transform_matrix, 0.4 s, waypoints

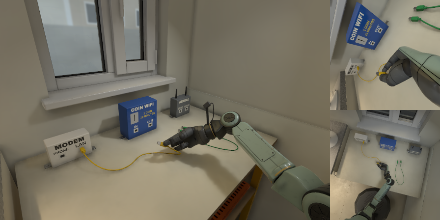R 569 122 79, 12 98 -17, 75 -20 -63, 0, tips 21 43 148, 21 70 150, 8 54 75, -13 52 68. Base. Camera 102 434 472, 77 -49 -40, -53 -85 3
matrix: 0.651 0.750 0.117 0.569 0.057 -0.202 0.978 0.122 0.757 -0.630 -0.174 0.079; gripper: 0.000; thumb: 0.021 0.043 0.148; index: 0.021 0.070 0.150; middle: 0.008 0.054 0.075; ring: -0.013 0.052 0.068
base: 0.000 0.000 0.000

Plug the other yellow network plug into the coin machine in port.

matrix: 0.805 0.545 0.234 0.605 -0.127 -0.227 0.966 0.118 0.579 -0.807 -0.114 0.082; thumb: 0.023 0.059 0.143; index: 0.024 0.054 0.144; middle: 0.008 0.054 0.076
